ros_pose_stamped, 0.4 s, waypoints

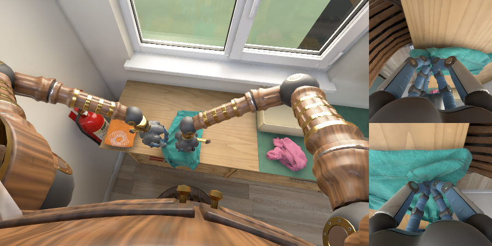R 428 56 865, 0 4 -100, -70 71 2, 0, tips 0 -10 180, 9 0 180, 0 10 179, -10 2 182. L 416 184 924, 0 -35 -94, 71 66 -24, 7, tips 0 13 179, 12 0 180, 0 -13 180, -13 -1 180. Base. Camera 101 13 1790, 46 7 -88, 15 -99 0
right_pose: {position: {x: 0.4277, y: 0.0559, z: 0.8647}, orientation: {x: -0.380, y: 0.925, z: 0.016, w: 0.008}}
right_gripper: {position: 0.0001}
right_thumb: {thumb_x: 0.0000, thumb_y: -0.0099, thumb_z: 0.1802}
right_index: {index_x: 0.0092, index_y: 0.0000, index_z: 0.1801}
right_middle: {middle_x: 0.0004, middle_y: 0.0098, middle_z: 0.1788}
right_ring: {ring_x: -0.0102, ring_y: 0.0020, ring_z: 0.1824}
left_pose: {position: {x: 0.4158, y: 0.1841, z: 0.9240}, orientation: {x: 0.380, y: 0.908, z: -0.161, w: 0.068}}
left_gripper: {position: 0.0065}
left_thumb: {thumb_x: 0.0000, thumb_y: 0.0130, thumb_z: 0.1795}
left_index: {index_x: 0.0125, index_y: 0.0001, index_z: 0.1799}
left_middle: {middle_x: 0.0000, middle_y: -0.0131, middle_z: 0.1798}
left_ring: {ring_x: -0.0134, ring_y: -0.0006, ring_z: 0.1801}
base: {forward: 0.0000, left: 0.0000, turn_left: 0.000}

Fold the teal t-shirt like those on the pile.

right_pose: {position: {x: 0.4243, y: 0.0587, z: 0.8839}, orientation: {x: -0.400, y: 0.916, z: 0.036, w: 0.016}}
right_gripper: {position: 0.0000}
right_thumb: {thumb_x: 0.0000, thumb_y: 0.0199, thumb_z: 0.1593}
right_index: {index_x: -0.0287, index_y: 0.0002, index_z: 0.1489}
right_middle: {middle_x: -0.0002, middle_y: -0.0268, middle_z: 0.1497}
right_ring: {ring_x: 0.0345, ring_y: -0.0002, ring_z: 0.1488}
left_pose: {position: {x: 0.4158, y: 0.1841, z: 0.9241}, orientation: {x: 0.381, y: 0.909, z: -0.156, w: 0.066}}
left_gripper: {position: 0.0000}
left_thumb: {thumb_x: 0.0000, thumb_y: -0.0148, thumb_z: 0.1600}
left_index: {index_x: -0.0280, index_y: 0.0001, index_z: 0.1485}
left_middle: {middle_x: 0.0001, middle_y: 0.0264, middle_z: 0.1493}
left_ring: {ring_x: 0.0273, ring_y: -0.0004, ring_z: 0.1494}
base: {forward: 0.0000, left: 0.0001, turn_left: 0.000}
